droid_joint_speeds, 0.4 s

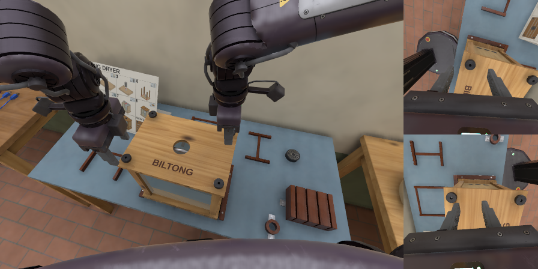R joints 138 20 -124 116 -64 36 101, 404 -96 357, -4 -9 -99, -98 22 2, 41. L joints 138 46 -123 129 -73 26 -113, 379 183 354, 0 0 -100, 99 -17 0, 64. Torso joints 759. Base. Head -4 54. Camera 129 -6 740, 58 -4 -81, -7 -100 0

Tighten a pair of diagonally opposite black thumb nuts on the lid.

[-0.02, 0.20, -0.19, -0.15, 0.13, -0.09, -0.40, 0.60, 0.01, 0.00, 0.01, 0.01, 0.00, 0.00, 0.01, 0.59, -0.003, 0.000, 0.000, 0.000, 0.00, 0.00]
